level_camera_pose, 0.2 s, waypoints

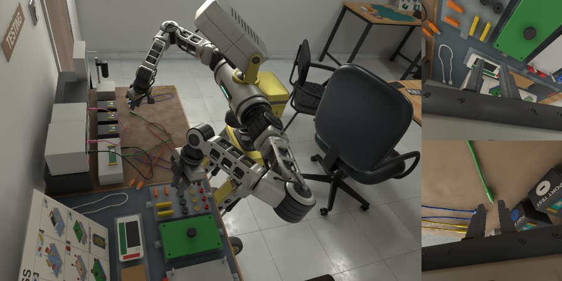R -228 840 1059, -25 95 18, -57 0 -82, 21. L 8 717 525, -22 97 -14, 54 0 -84, 26. Base. Camera 902, 11 69 72, 99 -15 0
R443710515475595518443500418021 L502679381478597486554500416026 B500500500

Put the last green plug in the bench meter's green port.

R443710514475595518443500418021
